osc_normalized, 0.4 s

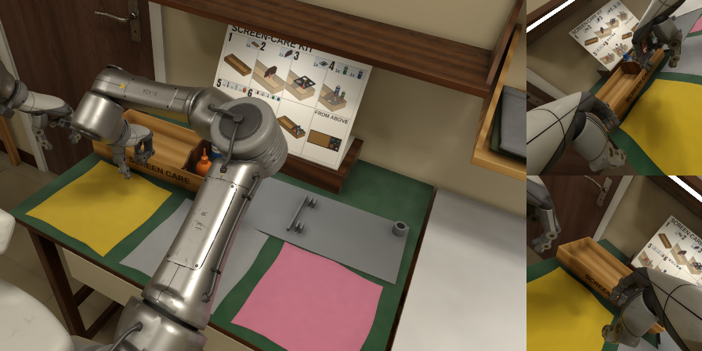R 564 113 125, 0 1 -100, 100 5 1, 43, tips 14 21 134, 26 80 135, 7 80 135, -11 44 71. L 553 320 129, 0 0 -100, -90 43 0, 43, tips 14 -21 134, 25 -80 136, 7 -81 135, -11 -43 71. Base. Camera -63 -428 800, 72 24 -65, 39 -92 9

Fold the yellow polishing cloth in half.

[-0.253, -0.054, -0.190, 0.004, -0.010, 0.028, 0.17, 0.000, 0.000, 0.000, 0.000, 0.000, 0.000, 0.000, 0.000, 0.000, 0.000, 0.000, 0.000, -0.119, -0.155, -0.215, 0.002, 0.004, 0.281, 0.17, 0.000, 0.000, 0.000, 0.000, 0.000, 0.000, 0.000, 0.000, 0.000, 0.000, 0.000, 0.000, 0.000, 0.000, 0.000]
